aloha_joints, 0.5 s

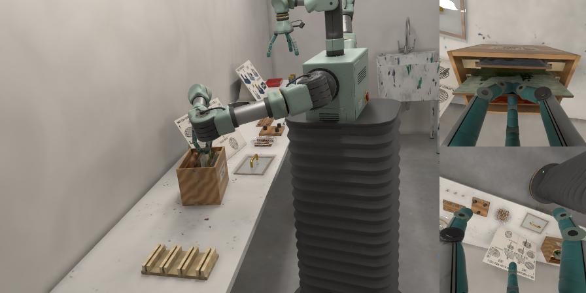R joints -8 127 24 97 -91 119 70, 372 -427 488, 0 0 -100, 0 100 0, 142, tips 0 -82 147, 71 41 147, -71 41 147. L joints 77 32 -73 96 -146 124 159, 531 157 194, 5 0 -100, -77 64 -3, 0, tips 0 6 145, 5 -3 145, -10 -6 146. Torso joints 477. Base. Camera -354 1520 786, 48 -81 -34, -87 -47 -13
[1.340, 0.556, -1.276, 1.680, -2.546, 2.157, 2.770, 0.00, 0.000, 0.006, 0.145, 0.005, -0.003, 0.145, -0.010, -0.006, 0.146, -0.143, 2.223, 0.417, 1.699, -1.597, 2.069, 1.225, 1.00, 0.000, -0.082, 0.147, 0.071, 0.041, 0.147, -0.071, 0.041, 0.147, 0.477, 0.000, 0.000, 0.000]

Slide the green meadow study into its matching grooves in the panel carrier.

[1.256, 0.553, -1.277, 1.665, -2.582, 2.084, 2.791, 0.15, 0.000, -0.013, 0.132, -0.020, 0.011, 0.124, 0.017, 0.010, 0.125, -0.143, 2.223, 0.417, 1.700, -1.597, 2.069, 1.226, 1.00, 0.000, -0.082, 0.147, 0.071, 0.041, 0.147, -0.071, 0.041, 0.147, 0.477, 0.000, 0.000, 0.000]
